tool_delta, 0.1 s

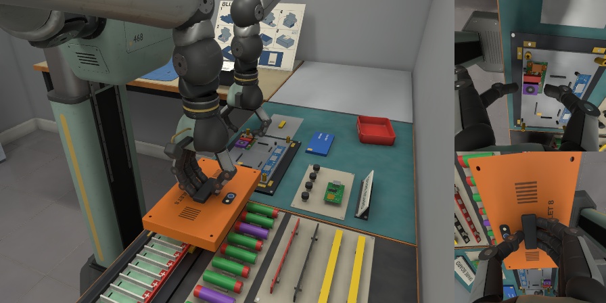R -43 373 520, 1 100 0, -91 1 41, 18, tips 0 -19 145, 23 17 146, 0 17 146, -23 17 146. L 41 426 830, -1 100 1, 91 2 -41, 37, tips 0 29 129, 23 -100 131, 0 -26 130, -23 -102 130. Base. Camera 467, -1 50 86, 100 1 0

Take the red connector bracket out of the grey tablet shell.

R500500500500500500485t500519492i500487495m500488496r500487495 L500500504500500500499t500499500i500498498r500499499 B500500500
